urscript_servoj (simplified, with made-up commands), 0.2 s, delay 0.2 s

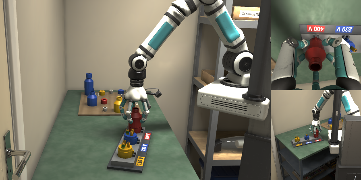R joints -45 28 115 0 37 -17, 398 336 98, 0 0 -100, 48 88 0, 67, tips 0 -41 147, 40 -13 147, 25 34 147, -24 33 147, -39 -13 147. Torso joints 728. Base. Camera -265 1391 581, 51 -81 -27, -84 -55 4
servoj([-0.7780, 0.4839, 2.0096, 0.0053, 0.6441, -0.2969])
rq_move(147)
set_thumb([0.000, -0.041, 0.147])
set_index([0.040, -0.013, 0.147])
set_middle([0.025, 0.034, 0.147])
set_ring([-0.024, 0.033, 0.147])
set_little([-0.039, -0.013, 0.147])
set_torso([0.728])
set_base([0.000, 0.000, 0.0000])

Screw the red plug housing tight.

servoj([-0.7797, 0.4852, 2.0075, -0.0008, 0.6447, -1.1703])
set_base([0.000, 0.000, -0.0001])
